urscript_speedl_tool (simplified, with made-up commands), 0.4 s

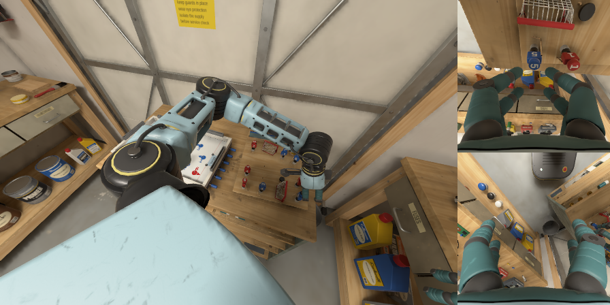R 365 311 -58, 0 100 0, -60 0 80, 112, tips 19 -66 131, 19 66 131, -19 66 131, -19 -66 131. L 286 503 241, 30 95 -7, 24 0 97, 32, tips 19 24 131, 19 -24 131, -19 -25 131, -19 25 131. Base. Head 53 50. Camera 601, 0 77 64, 100 0 0

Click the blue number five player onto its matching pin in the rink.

right: speedl(in_tool([0.001, 0.000, 0.000, 0.00, 0.00, 0.00]), a=5)
right: rq_move(0)
right: set_thumb([0.000, 0.000, 0.000])
right: set_index([0.000, 0.000, 0.000])
right: set_middle([0.000, 0.000, 0.000])
right: set_ring([0.000, 0.000, 0.000])
left: speedl(in_tool([0.008, 0.002, 0.027, 0.01, 0.00, 0.02]), a=5)
left: rq_move(181)
left: set_thumb([0.000, 0.000, 0.000])
left: set_index([0.000, 0.000, 0.000])
left: set_middle([0.000, 0.000, 0.000])
left: set_ring([0.000, 0.000, 0.000])
set_base([0.000, 0.000, 0.000])
set_head([0.00, 0.00])
